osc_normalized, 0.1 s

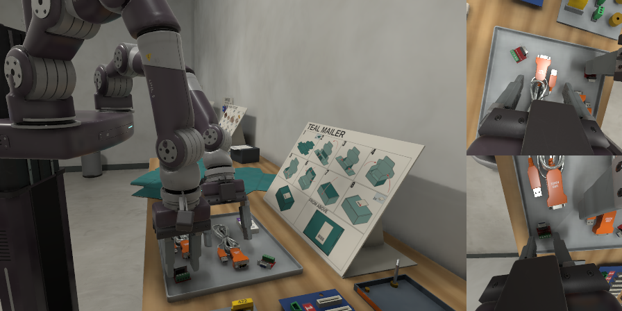R 383 -354 39, -1 0 -100, 92 40 0, 36. L 469 -262 44, 15 -41 -90, -94 -33 -1, 81. Base. Camera 464 -812 355, 2 97 -22, 100 -2 3

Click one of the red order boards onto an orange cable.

[0.001, -0.003, -0.036, 0.000, 0.000, 0.000, 0.23, 0.004, -0.006, -0.049, -0.058, -0.023, 0.012, -0.59, 0.000, 0.000, 0.000]
